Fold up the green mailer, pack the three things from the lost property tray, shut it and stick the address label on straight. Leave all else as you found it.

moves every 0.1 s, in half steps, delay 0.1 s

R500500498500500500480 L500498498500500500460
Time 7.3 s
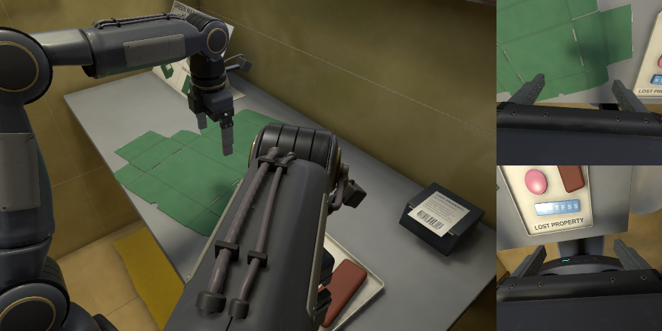C540 R511607310500600500554500416110e490536235 L480609405500600500554500416110e421543354

R527510513500496500500 L520506480500496500460
R572526539500492500500 L556520452500492500460
R604538556500490500500 L580530432500490500500
R610540560502488500500 L585532427500488500500
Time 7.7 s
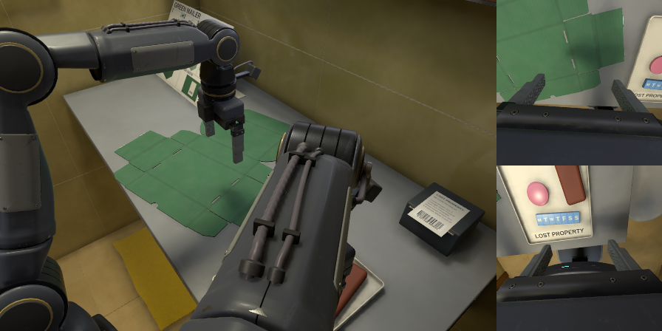C540 R521610316500600499557500418090e493537241 L487612399500600500557500418102e423543354

R608540560502486500500 L585530425500486500460
R606538560502486498500 L583528428500488500460
R581530546502490498500 L563520446500492498460
R536514521 L528508475500496498460
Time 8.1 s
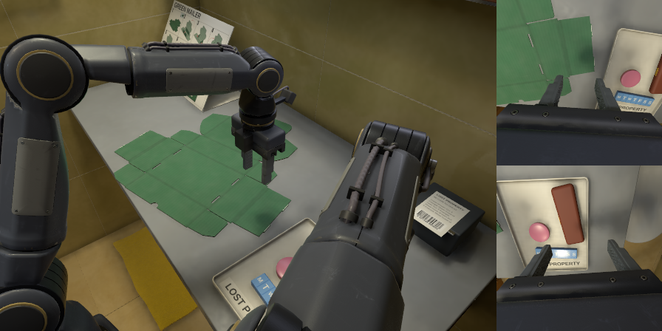C540 R544619329500600500565500424090e505547259 L506619384500600500564500423044e434545353

L501498494500498500463
L496498498
R500498498500500500500
hold
